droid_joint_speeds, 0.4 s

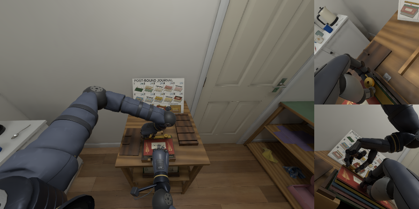R joints -12 0 -54 110 -69 -36 57, 398 121 77, 68 25 -69, 65 24 72, 0, tips 12 49 121, 21 49 125, 3 53 127, -13 46 121, -28 49 109. L joints 89 27 -111 102 76 -105 168, 472 190 86, 0 0 -100, 3 -100 0, 20, tips 16 -28 125, 25 -62 126, 6 -63 126, -10 -40 66, -21 -39 60. Torso joints 759. Base. Camera 131 27 632, 74 25 -63, 32 -95 0

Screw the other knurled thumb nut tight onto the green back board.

[0.00, 0.00, 0.00, 0.00, 0.00, 0.00, 0.00, 1.00, 0.000, 0.000, 0.000, 0.000, 0.000, 0.000, 0.000, 0.000, 0.000, 0.000, 0.000, 0.000, 0.000, 0.000, 0.000, 0.16, 0.23, -0.26, 0.58, -0.77, 0.39, -0.95, 0.99, 0.014, -0.093, -0.043, -0.008, 0.041, -0.021, -0.003, 0.036, -0.023, 0.000, 0.000, -0.006, 0.001, 0.000, -0.006, 0.000, 0.000, 0.000, 0.000]
